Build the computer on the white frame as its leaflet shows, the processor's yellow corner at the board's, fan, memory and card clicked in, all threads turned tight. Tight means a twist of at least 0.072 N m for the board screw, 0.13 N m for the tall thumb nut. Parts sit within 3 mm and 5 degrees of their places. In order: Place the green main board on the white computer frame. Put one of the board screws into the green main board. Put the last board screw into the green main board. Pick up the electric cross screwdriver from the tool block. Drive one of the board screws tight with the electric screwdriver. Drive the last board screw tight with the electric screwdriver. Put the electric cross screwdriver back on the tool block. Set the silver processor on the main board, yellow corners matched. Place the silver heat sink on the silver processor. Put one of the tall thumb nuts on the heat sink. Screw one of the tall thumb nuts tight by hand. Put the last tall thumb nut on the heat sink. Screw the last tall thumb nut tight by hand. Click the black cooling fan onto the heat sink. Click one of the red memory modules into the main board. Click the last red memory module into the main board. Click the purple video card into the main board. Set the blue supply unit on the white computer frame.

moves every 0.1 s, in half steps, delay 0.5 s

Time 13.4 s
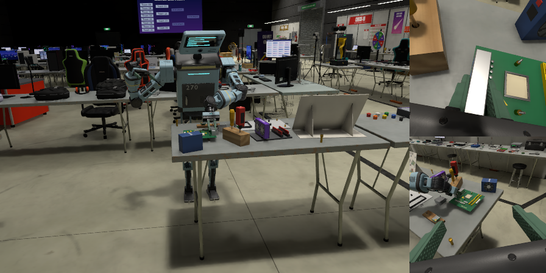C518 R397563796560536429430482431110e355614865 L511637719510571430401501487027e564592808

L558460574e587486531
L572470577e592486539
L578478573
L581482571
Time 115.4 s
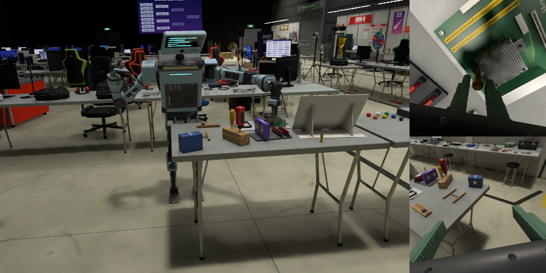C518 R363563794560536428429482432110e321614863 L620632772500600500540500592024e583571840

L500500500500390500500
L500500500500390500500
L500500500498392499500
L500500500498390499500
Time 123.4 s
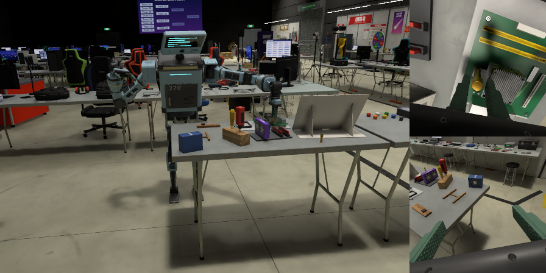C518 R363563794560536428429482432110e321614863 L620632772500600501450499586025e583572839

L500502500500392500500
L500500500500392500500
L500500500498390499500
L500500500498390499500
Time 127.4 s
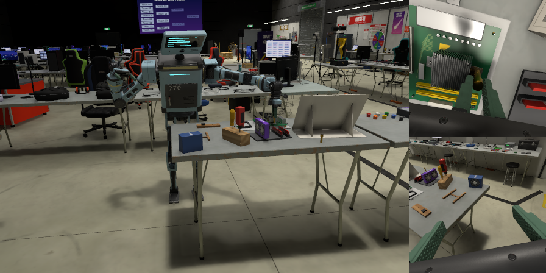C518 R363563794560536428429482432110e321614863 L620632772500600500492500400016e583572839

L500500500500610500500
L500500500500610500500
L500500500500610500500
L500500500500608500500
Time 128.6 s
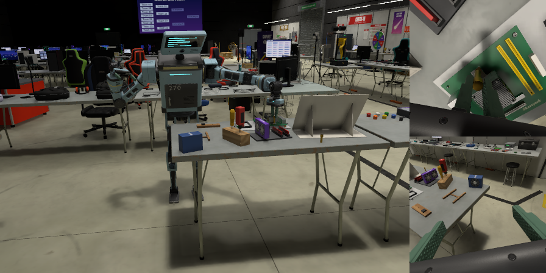C518 R363563794560536428429482432110e321614863 L620632772500600500445499584016e583572839

L500500500500610500500
L500500500500602500500
L500500500500564500500
hold
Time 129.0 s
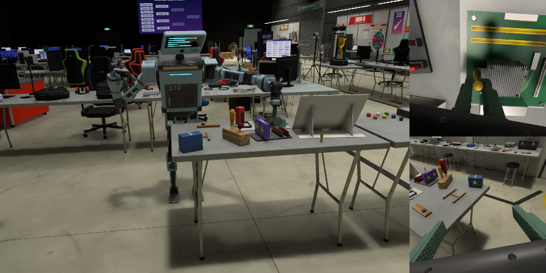C518 R363563794560536428429482432110e321614863 L620632772500600500534500594016e583572839

L500500500500504500500
hold
hold
L500500500500498500510
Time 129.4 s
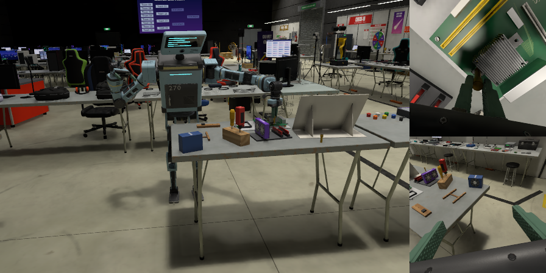C518 R363563794560536428429482432110e321614863 L620632772500600500580500560016e583572840

L500500500500498500508
L500500500500500500500
hold
L500500500500492500500
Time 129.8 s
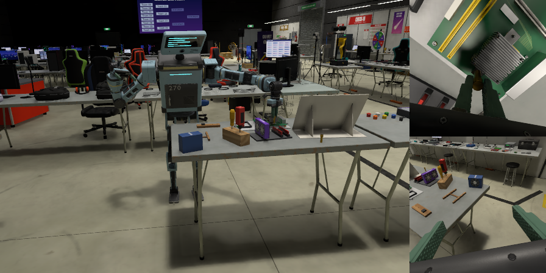C518 R363563794560536428429482432110e321614863 L620632772500600500581500558016e583572840

L500500500500454500500
L500500500500414500500e501494498
L500502500500394500500
L500500500500390500500
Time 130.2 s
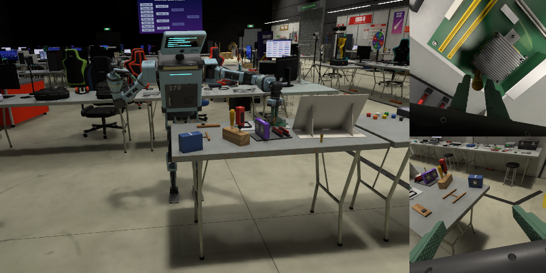C518 R363563794560536428429482432110e321614863 L620632772500600500581500559024e583572840

L500500500500390500500
L500500500500392500500
L500500500500392500500
L500500500500390500500
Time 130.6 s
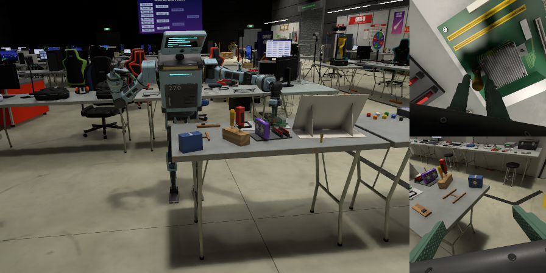C518 R363563794560536428429482432110e321614863 L620632772500600500529500596024e583571839

L500500500500390500500
L500500500500390500500
L500500500498392499500
L500500500498392499500
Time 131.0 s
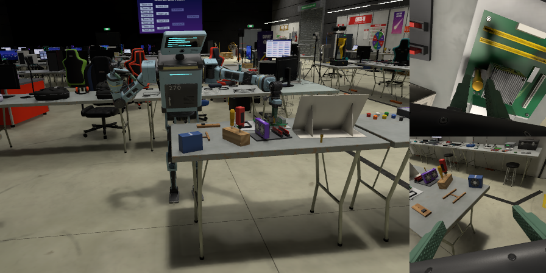C518 R363563794560536428429482432110e321614863 L620632772500600501459499591024e583572839

L502500501500390500500
L500500500500390500500
L498500499500390500500
L500500500500392500500
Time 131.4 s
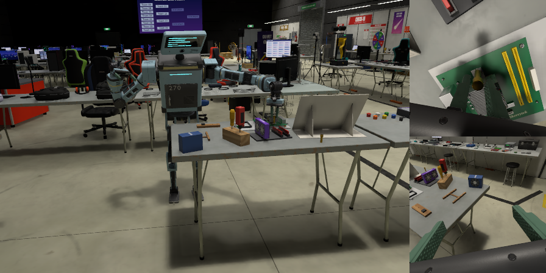C518 R363563794560536428429482432110e321614863 L620632772500600500402500521024e583572840

L500500500500392500500
L500500500500390500500
L500500500500390500500
L500500500500392500500e500494500
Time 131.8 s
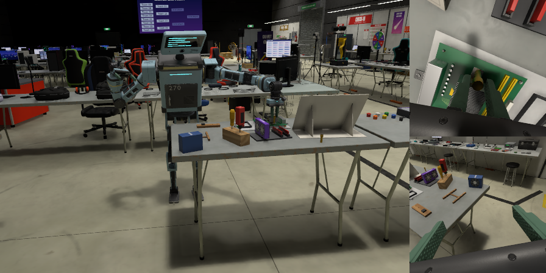C518 R363563794560536428429482432110e321614863 L620632772500600500413500451024e583572840

L500500500500390500500
L500500500500390500500
L500500500500390500500
L500500500500390500500
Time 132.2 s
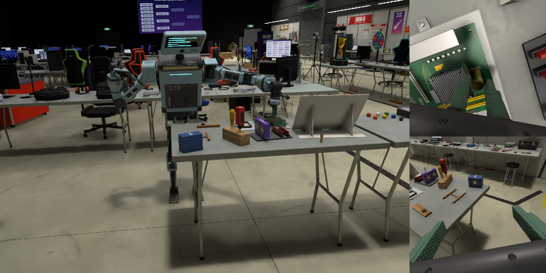C518 R363563794560536428429482432110e321614863 L620632772500600500477500403024e583573840

L500500500500392500500
L500500500500390500500
L500500500500390500500
L500500500500398500500
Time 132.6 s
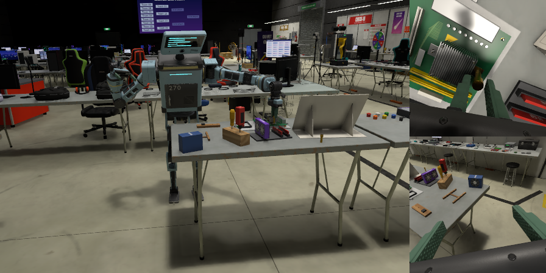C518 R363563794560536428429482432110e321614863 L620632772500600501557500418024e583572839

L500500500500438500500
L500500500500478500500
hold
hold
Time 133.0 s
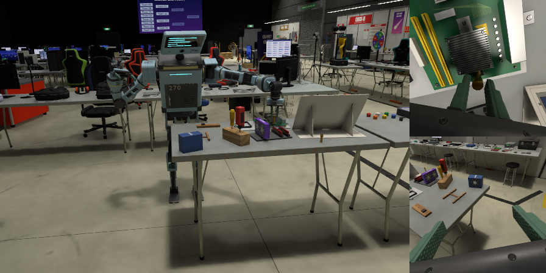C518 R363563794560536428429482432110e321614863 L620632772500600501600500496024e583573839

L500500500500500500476
hold
hold
hold
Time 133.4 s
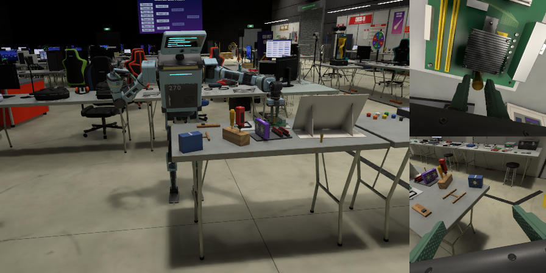C518 R363563794560536428429482432110e321614863 L620632772500600501599500514024e583573839

L500500500500508500500
L500500500500546500500
L500500500500588500500
L500500500500606500500
L500500500500610500500
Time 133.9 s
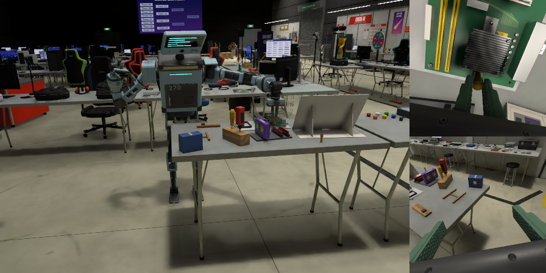C518 R363563794560536428429482432110e321614863 L620632772500600501599500514016e583573839

L500500500500610500500
L500500500500610500500
L500500500500610500500
L500500500500610500500
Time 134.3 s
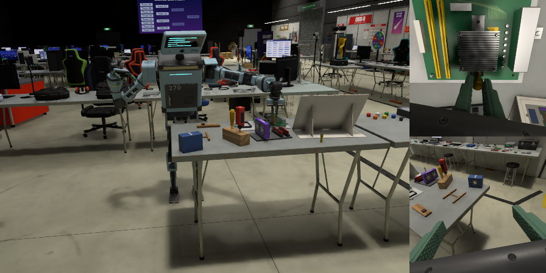C518 R363563794560536428429482432110e321614863 L620632772500600501596500471016e583573839

L500500500500610500500
L500500500500610500500
L500500500500610500500
L500500500500610500500
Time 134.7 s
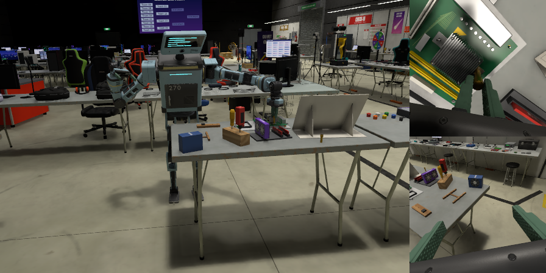C518 R363563794560536428429482432110e321614863 L620632772500600500543500410016e583573840

L500500500501610498500
L500500500501610498500
L500500500500608500500
L500500500502608501500
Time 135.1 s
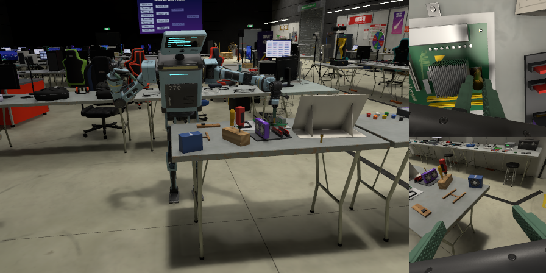C518 R363563794560536428429482432110e321614863 L620632772500600500462500407016e583573840

L500500500502610501500
L500500500500610500500
L500500500500610500500
L500500500500610500500
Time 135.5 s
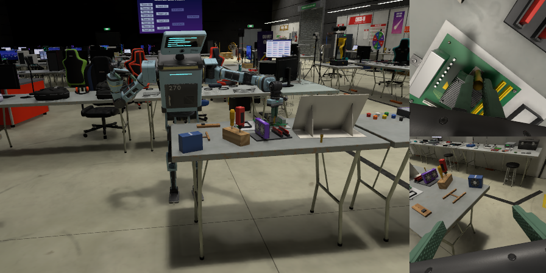C518 R363563794560536428429482432110e321614863 L620632772500600500406500465016e583572840

L500500500500610500500
L500500500500610500500
L500500500500610500500
L500500500500610500500
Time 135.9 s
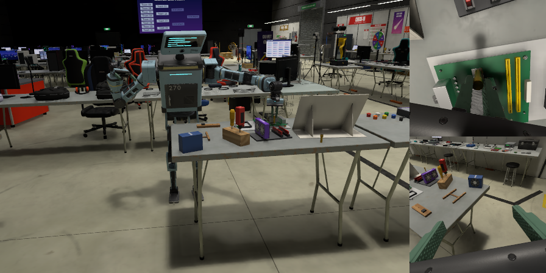C518 R363563794560536428429482432110e321614863 L620632772500600500416500554016e583572839

L500500500500610500500
L500500500500610500500
L500500500500610500500
L500500500500602500500
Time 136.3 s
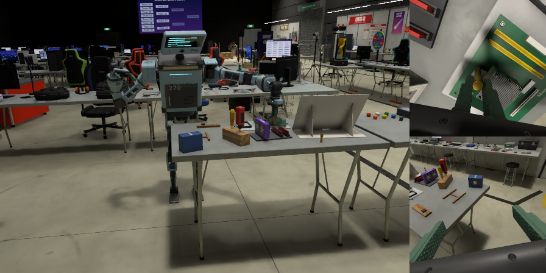C518 R363563794560536428429482432110e321614863 L620632772500600500483500599016e583572839

L500502500500566500500
hold
hold
L499500502500502500500
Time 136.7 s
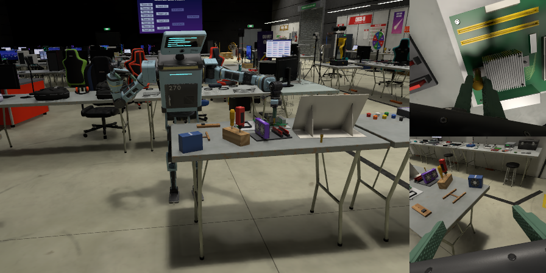C518 R363563794560536428429482432110e321614863 L620632772500600500561500579017e583572839

hold
hold
L499500502500500500510
L500500500500500500509
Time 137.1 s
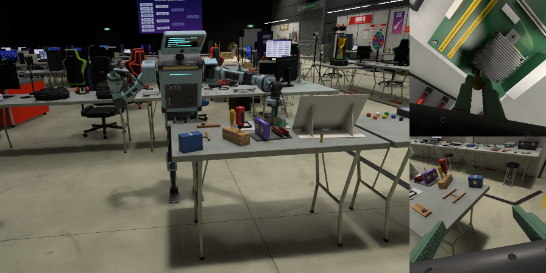C518 R363563794560536428429482432110e321614863 L620632772500600500581500559016e583572839

hold
L500500500
L500500500502494501500
L500500500500456500500e502492501
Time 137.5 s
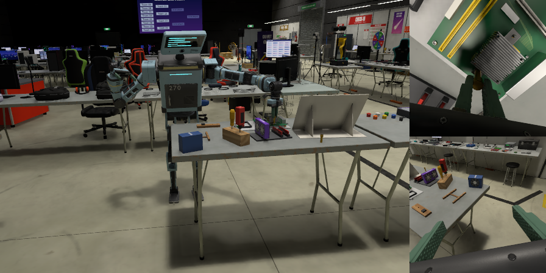C518 R363563794560536428429482432110e321614863 L620632772500600500581500559016e583572840

L498500499500416500500
L499500502500398500500
L500500500500394500500
L502500501500394500500
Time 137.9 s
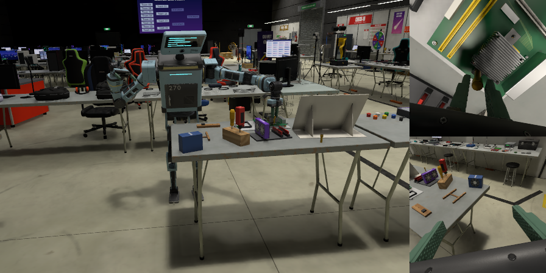C518 R363563794560536428429482432110e321614863 L620632772500600500580500560025e583572839

L501500498500394500500
L500500500500394500500
L500500500500394500500
L500500500500394500500
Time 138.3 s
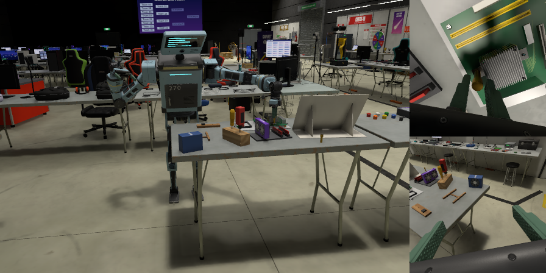C518 R363563794560536428429482432110e321614863 L620632772500600500532500595025e583571840

L500502500500402500500
L500502500500440500500
L500500500500480500500
hold
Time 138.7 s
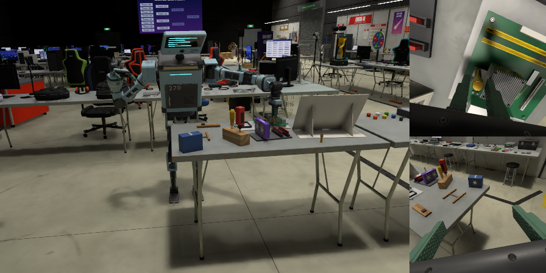C518 R363563794560536428429482432110e321614863 L620632772500600500445500583025e583572839

hold
L500500500500500500475
hold
L500500500
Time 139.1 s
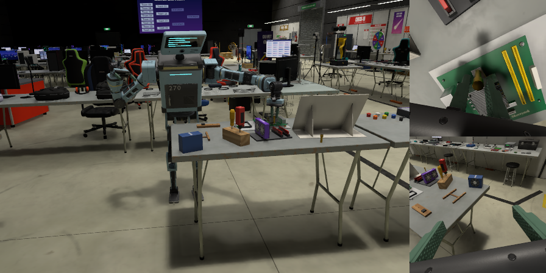C518 R363563794560536428429482432110e321614863 L620633772500600501413499549025e583572839

hold
L500500500500508500500
L500500500500544500500
L500498500500584500500
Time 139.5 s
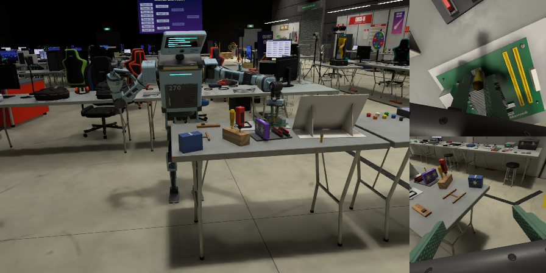C518 R363563794560536428429482432110e321614863 L620632772500600501413499549017e583572839

L500498500500604500500
L500498500500606500500
L500498500500606500500
L500496500500608500500
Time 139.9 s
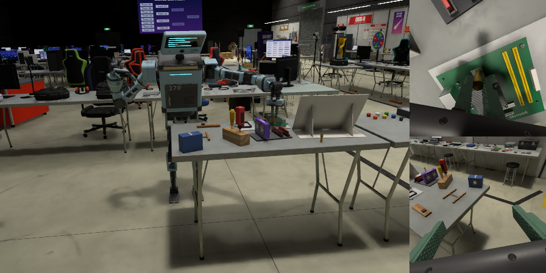C518 R363563794560536428429482432110e321614863 L620632772500600501421499561017e583572839

L500496500500608500500
L498496499500606500500
L497496501500606500500
L499498502500600500500
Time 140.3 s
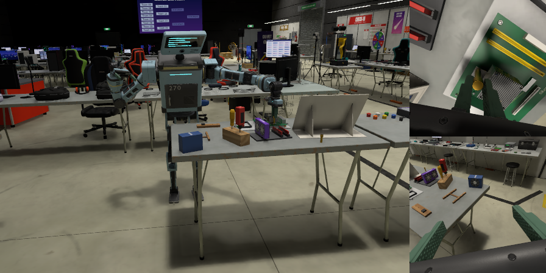C518 R363563794560536428429482432110e321614863 L620632772500600500487500599017e583572839

L500498500500564500500
hold
hold
hold
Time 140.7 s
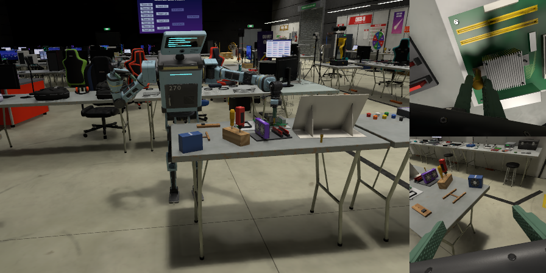C518 R363563794560536428429482432110e321614863 L620632772500600500562500579017e583571840

L500498500500500500512
hold
hold
hold
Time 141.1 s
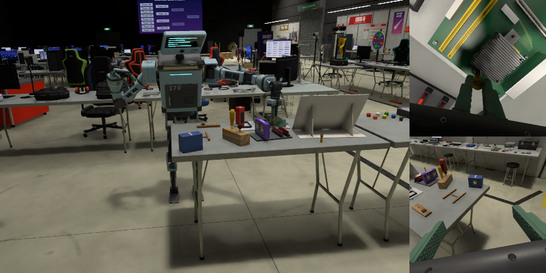C518 R363563794560536428429482432110e321614863 L620632772500600500581500559016e583571840

L500494500
L500480500
L500468500
L500460500
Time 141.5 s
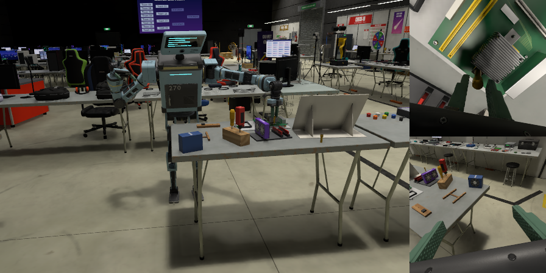C518 R363563794560536428429482432110e321614863 L620632772500600500581500559028e583571840

L499454502
L499444502
L494430504
L487414506
L480404510
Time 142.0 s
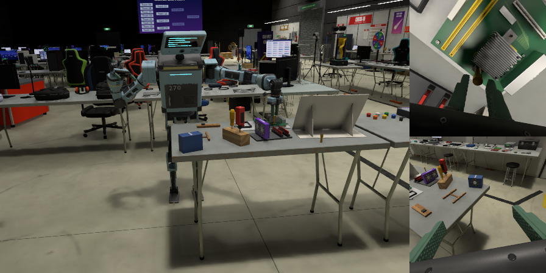C518 R363563794560536428429482432110e321614863 L620626772500600500581500559028e584569840

L470402513
L461412516e510466520
L453428519
L455442520
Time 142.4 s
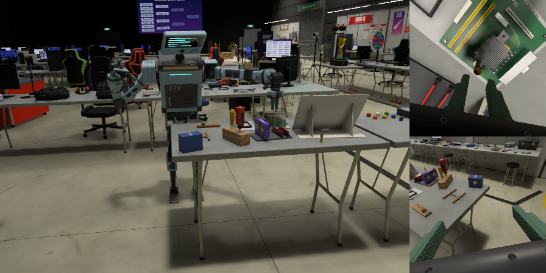C518 R363563794560536428429482432110e321614863 L619613773500600500581500559028e585563842

L462456516
L473472510
L488488504
hold
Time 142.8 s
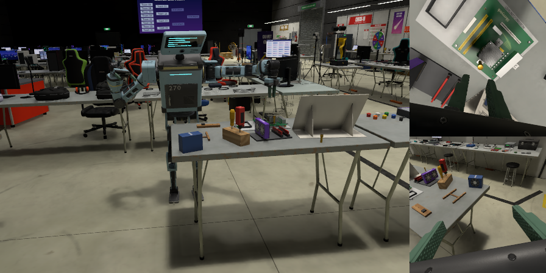C518 R363563794560536428429482432110e321614863 L610591776500600500581500559028e587557847

hold
L500500500
hold
hold
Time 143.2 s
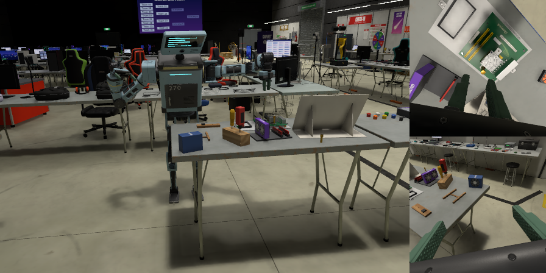C518 R363563794560536428429482432110e321614863 L605584779500600500581500559028e588555850

L499500497
hold
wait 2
B501499500
B502497500
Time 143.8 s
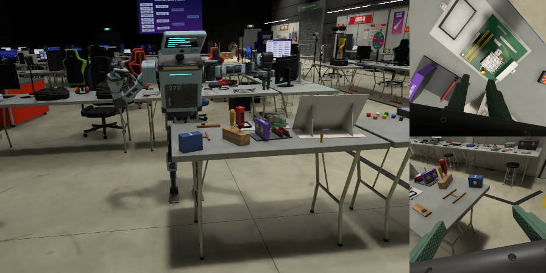C518 R363563794560536428429482432110e321614863 L604584778500600500581500559028e588555849

B503493500
B505489500
B506486500
B508482500
B509479500
B510476501
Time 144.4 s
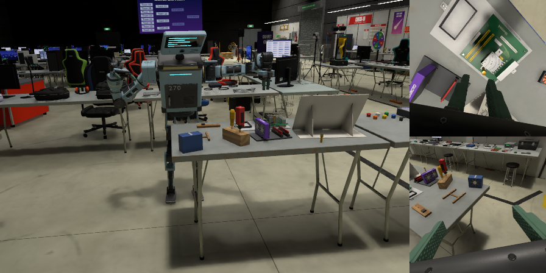C518 R362563793560536428429482432110e320614862 L603584777499600500581500559028e587555848

B512473501
B513471500
B514469500
B515467500
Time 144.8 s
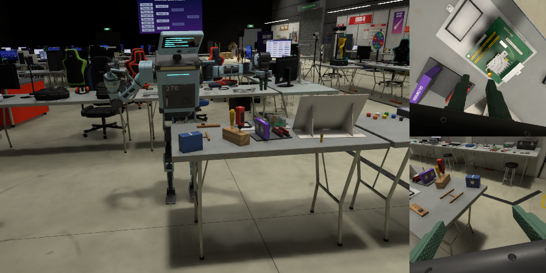C518 R355563789560536428429482432110e313614857 L596584773500600500581500559028e580555844

B516465501
B516463501
B516462501
B517462500
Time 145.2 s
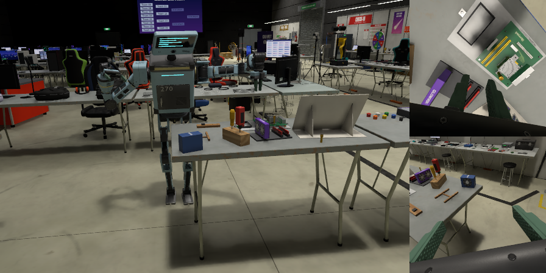C518 R343563782560536428429482432110e301614850 L584584766500600500581500559028e568555837

B517462500
B517462501
B516462501
B516463500
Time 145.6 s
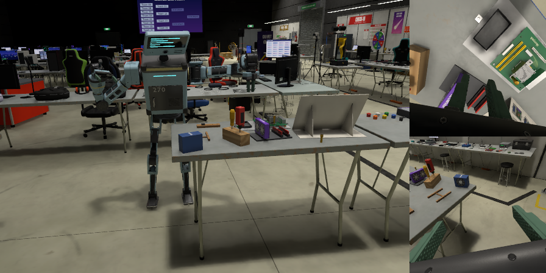C518 R328563772560536429429482431110e286614841 L570584758500600500581500559028e553555829

B516464500
B516466501
B515467501
B513469500
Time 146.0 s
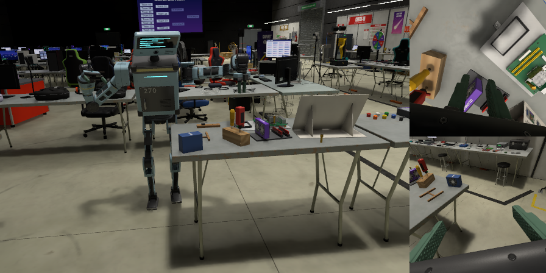C518 R312563763560536429430482431110e270614831 L554584748500600500581500559028e538555819

B512472500
B511475500
B510477501
B509480501
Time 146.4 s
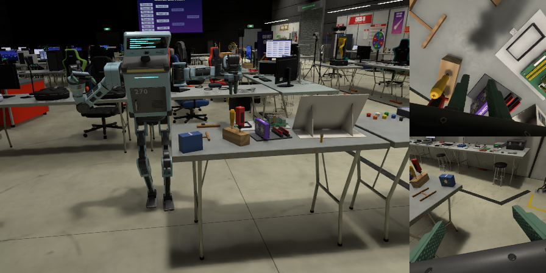C518 R298563754561536429430482431110e256614822 L540584740500600500581500559028e523555811

B508483500
B506487500
B504491500
B502494500
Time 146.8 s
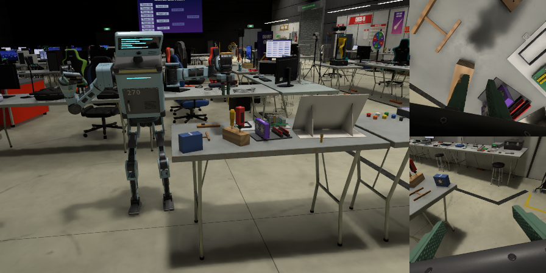C518 R288563747561536429430482431110e245614816 L529584734500600500581500559028e513555805

hold
B503498502
B508497504
B514493507
